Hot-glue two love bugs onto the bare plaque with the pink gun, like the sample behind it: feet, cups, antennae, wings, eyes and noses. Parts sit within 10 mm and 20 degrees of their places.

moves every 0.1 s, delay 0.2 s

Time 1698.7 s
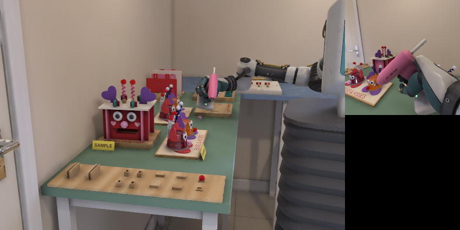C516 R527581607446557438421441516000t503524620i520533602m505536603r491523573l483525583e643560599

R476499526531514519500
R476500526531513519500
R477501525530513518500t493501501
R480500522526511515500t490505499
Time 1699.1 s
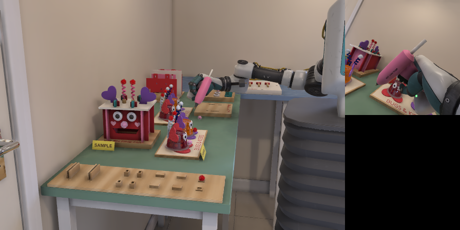C516 R517581619422558474440420500000t503523621i520533602m505536603r491523573l483525583e639563597

R485499515520509511500t489509497
R491498509513506507500t493513495
R497497503507503504500t494511495
Rt497509496
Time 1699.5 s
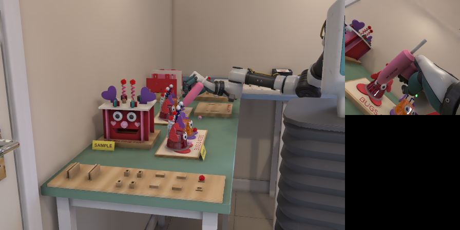C516 R509581628411546501455413481000t494524620i520533602m505536603r491524574l483525583e631567594

hold
hold
hold
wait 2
R501497498
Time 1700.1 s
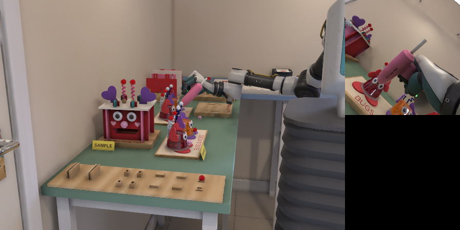C516 R509581628410543504457412479000t490529617i520533602m505536603r491524574l483525583e629567594

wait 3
Ri499498495m500498494
hold
Ri500499495m500499495
Ri500500496
Ri500499495m501499498
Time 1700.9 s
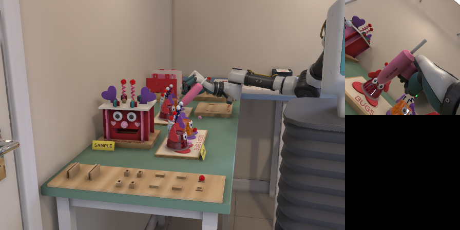C516 R509581628410543504457412479000t491529617i519532597m505535597r491524574l483525583e629567594

Ri500499494m501499497
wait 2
Ri500499501m499500501
Ri500498502
Ri499497501m499499502
Ri499497499
Ri499497497m500499500
R498501499501499499500i500499495m501500499
